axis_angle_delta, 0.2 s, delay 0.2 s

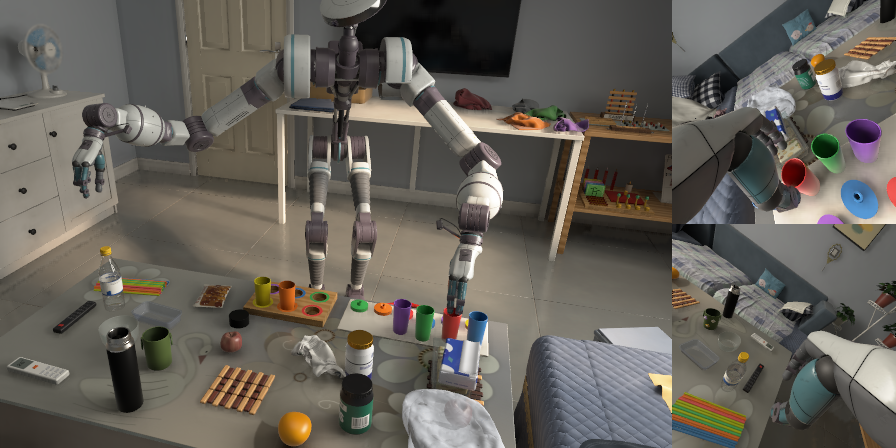R 520 -852 354, 7 -1 -100, 96 -25 7, 27, tips 21 25 153, 22 90 154, 9 54 93. L 874 282 149, 0 -1 -100, -95 32 -1, 68, tips 21 -14 153, 30 -102 155, 6 -102 154. Camera 2145 -167 967, -91 7 -41, 6 100 3

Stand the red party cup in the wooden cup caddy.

right position: 0.0 0.0 0.0; thumb: 0.0 0.0 0.0; index: 0.0 0.0 0.0; middle: 0.0 -0.1 0.0
left position: 0.1 -0.2 -4.1; gripper: 6.2; thumb: 0.0 -0.3 0.0; index: 0.0 0.2 0.0; middle: 0.0 0.2 0.0
